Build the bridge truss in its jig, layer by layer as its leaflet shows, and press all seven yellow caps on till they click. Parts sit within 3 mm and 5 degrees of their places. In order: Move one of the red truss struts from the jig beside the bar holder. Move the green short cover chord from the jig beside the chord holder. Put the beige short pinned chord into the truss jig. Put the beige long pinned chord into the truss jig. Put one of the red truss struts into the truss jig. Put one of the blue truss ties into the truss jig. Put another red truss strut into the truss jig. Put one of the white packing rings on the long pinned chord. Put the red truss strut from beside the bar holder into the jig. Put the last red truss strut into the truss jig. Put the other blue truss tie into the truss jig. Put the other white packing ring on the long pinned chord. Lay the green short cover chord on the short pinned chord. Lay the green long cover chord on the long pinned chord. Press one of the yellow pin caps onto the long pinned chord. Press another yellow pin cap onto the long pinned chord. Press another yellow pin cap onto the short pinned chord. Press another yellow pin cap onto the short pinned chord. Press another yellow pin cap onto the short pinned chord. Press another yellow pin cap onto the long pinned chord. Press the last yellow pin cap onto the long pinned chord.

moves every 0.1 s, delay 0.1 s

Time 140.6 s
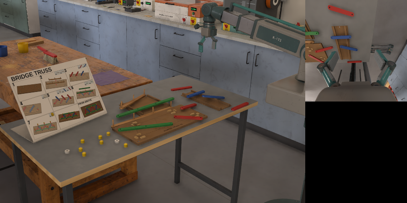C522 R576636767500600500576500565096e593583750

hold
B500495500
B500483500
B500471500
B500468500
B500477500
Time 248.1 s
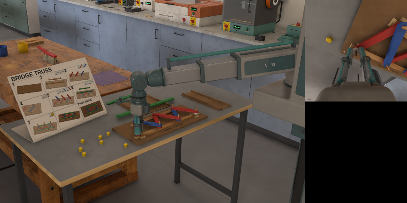C522 R486686619500600500533500594021e510626622

hold
hold
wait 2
R500493500
R500485500
R500472500
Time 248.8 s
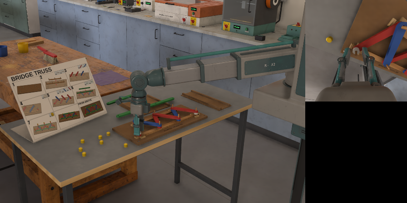C522 R485685619500600500533500594034e510625622

R500463500
R500465500
R500474500
R500486500
R500493500
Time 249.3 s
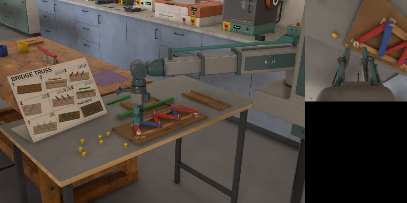C522 R486673619500600500533500594034e510615622

hold
hold
R500500500
hold
B500498500
B500490500
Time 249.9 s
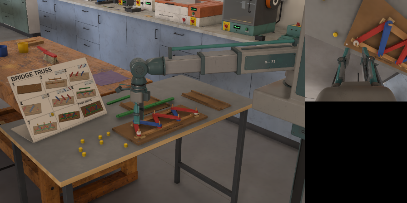C522 R486672619500600500533500594034e510614622

B500476500
B500465500
B500463500
B500472500
hold
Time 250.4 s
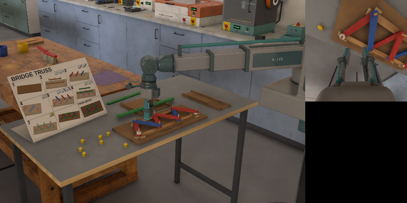C522 R497672629500600500533500594034e520614630

hold
hold
hold
hold
hold
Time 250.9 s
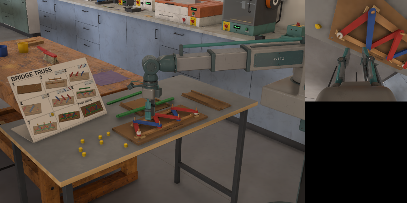C522 R498672629500600500533500594034e522614632

R499500501
R498501506500498500500
R496502513500496500500
R490504530500491500500
R485506547500486500506
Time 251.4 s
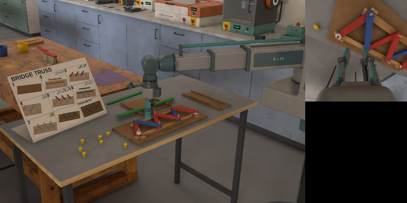C522 R497672632500600500531500595034e522614634

R480508562500482500500
R478509570500479500500
R476510574500478500500
R476510576500477500500
R476510577501477500500
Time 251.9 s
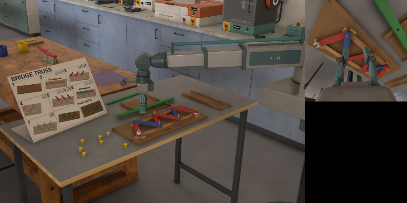C522 R489675657500600500505500600040e514617653

R476510577501477500500
R476510577501477500500
R476510577500477500500
R476510577500477501500
R476510576500477501500
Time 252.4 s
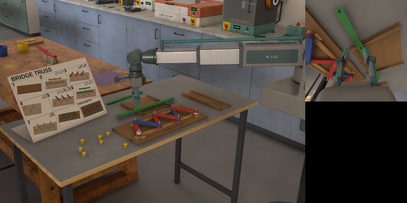C522 R479680687500600500473500596040e504620680

R476510576501477501500
R475510576501478500500
R475510577501478500500
R476510575501478500500
R479509569501479500500
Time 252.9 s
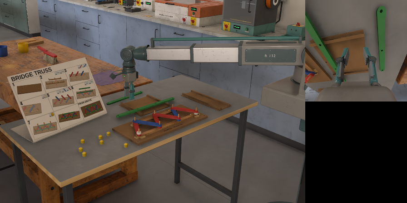C522 R469684718500600500445500583040e494624707

R482508559500482500500
R487505542500487500500
R491504527500492500500
R496503514
R498503507
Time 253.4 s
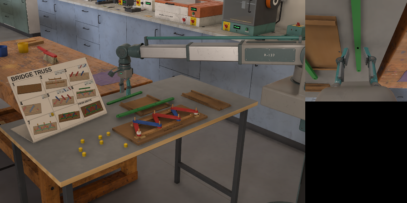C522 R463686737500600500429500571040e486627727

hold
hold
R500501500
hold
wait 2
R500504499
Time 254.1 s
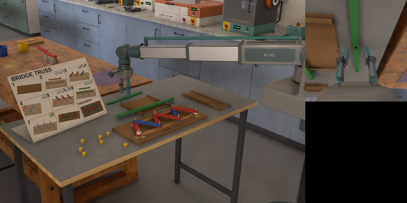C522 R462687738500600500429500570040e485627729

R500508499
R500513499
R500515499
R500513499
R500509500500500500460
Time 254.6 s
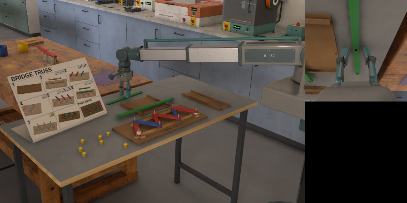C522 R463691738500600500429500570040e485630728

R500505500
R500503500
R500502500
hold
hold
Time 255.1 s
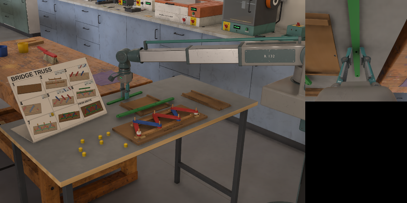C522 R463693738500600500429500570019e485633728

hold
hold
R500495500
R501487499
R503475495
R508465487
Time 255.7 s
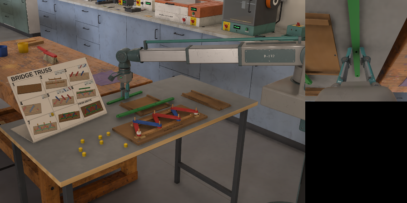C522 R463692738500600500429500570018e485631728

R517460470500501500500
R527462453
R535471439500502500500
R539481431500502500500
R541491428500503500500
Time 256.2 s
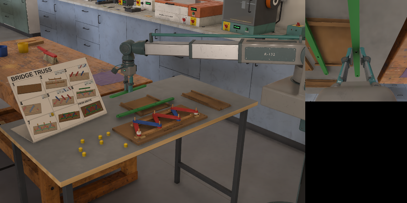C522 R470678725500600500429500571018e493619716

R542496427
R542498427500503500500
R543500426
R542500426499503500500
R542500427
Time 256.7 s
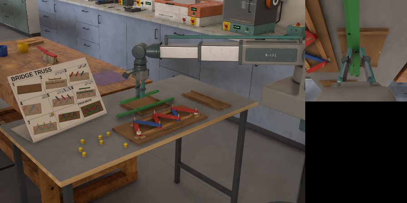C522 R486675696500600501432499573018e511617690

R538500434499502500500
R533501443500502499500
R524503459
R515505473
R508506486499501500500
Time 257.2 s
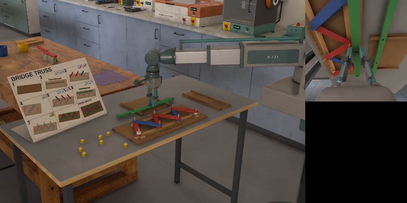C522 R501676671500600501434499575018e526617668

R503506494
R501504498
R500503499
hold
R500501500
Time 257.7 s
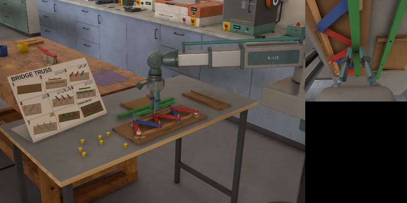C522 R503678667500600500435500576018e528619665

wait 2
R500501501
R500503501
R500504501
R500505501
R500506501
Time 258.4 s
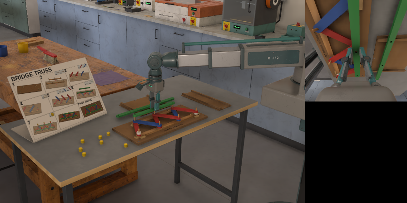C522 R503679667500600500435500576018e528619665

R500507500
R500510500
R500512500
R500510500
R500507500
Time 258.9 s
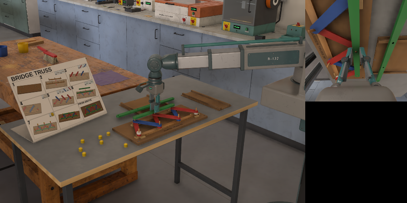C522 R503682668500600500435500576018e527622665

hold
hold
hold
hold
R500500500500500500515
hold
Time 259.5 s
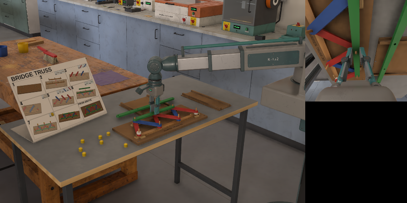C522 R503684668500600500435500576018e527624665

hold
hold
hold
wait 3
R500494500
R500488501
